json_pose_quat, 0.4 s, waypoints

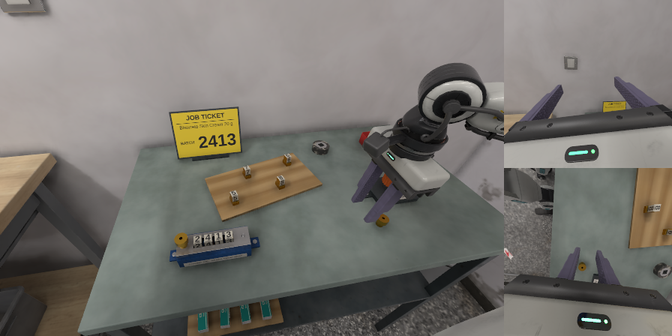R 345 -357 81, 9 2 -100, 99 -13 9, 40. L 480 262 462, 94 -32 -7, -30 -93 22, 128. Base. Head -20 41. Camera 149 -29 453, 70 -26 -66, -34 -94 0
{"right": {"position": [0.345, -0.357, 0.081], "rotation": [0.024, 0.751, 0.659, 0.039], "gripper": 0.040}, "left": {"position": [0.480, 0.262, 0.462], "rotation": [0.188, 0.730, -0.038, 0.656], "gripper": 0.128}, "base": [0.000, 0.000, 0.000], "head": [-0.348, 0.723]}

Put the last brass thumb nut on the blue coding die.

{"right": {"position": [0.334, -0.421, 0.058], "rotation": [0.003, 0.610, 0.793, 0.004]}, "left": {"rotation": [0.187, 0.730, -0.037, 0.656]}, "head": [-0.347, 0.723]}
